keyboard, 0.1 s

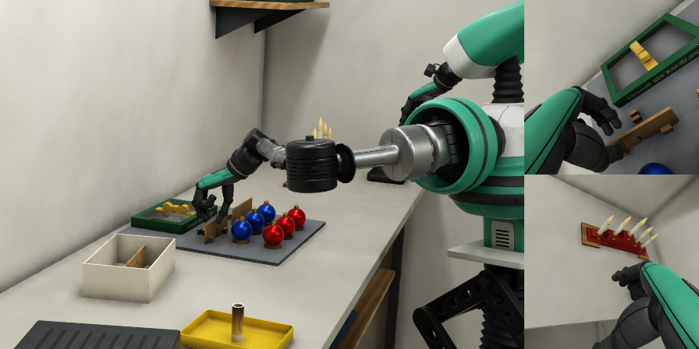R 449 372 2212, 0 100 0, -65 0 76, 96, tips 15 -12 123, 21 106 124, 4 106 125, -13 107 122, -28 104 102. L -95 542 1837, -6 100 2, 94 7 -34, 15, tips 15 -31 124, 24 -62 125, 7 -60 125, -10 -40 66, -21 -39 60. Base. Camera 609, 1 23 97, 100 -4 0

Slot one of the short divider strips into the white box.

L> f2 x6 thumb 0 -1 0 index 0 2 0 middle 0 2 0
